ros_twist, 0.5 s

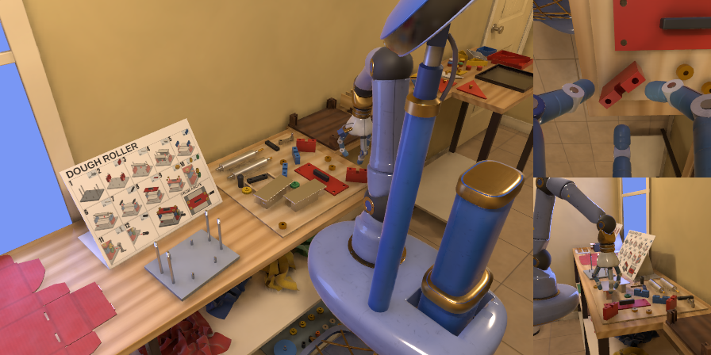R 339 -236 127, 0 0 -100, 85 -52 0, 53, tips 0 -38 147, 29 16 147, -29 17 147. Base. Camera -396 796 909, 62 -53 -58, -66 -75 -1

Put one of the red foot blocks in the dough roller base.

twist: {linear: {x: -0.001, y: -0.042, z: -0.072}, angular: {x: 0.00, y: -0.01, z: -0.57}}
gripper: {position: 0.026}
thumb: {thumb_x: 0.000, thumb_y: 0.013, thumb_z: -0.003}
index: {index_x: -0.014, index_y: -0.008, index_z: -0.004}
middle: {middle_x: 0.015, middle_y: -0.007, middle_z: -0.004}
cmd_vel: {linear: {x: 0.000, y: 0.000}, angular: {z: 0.000}}
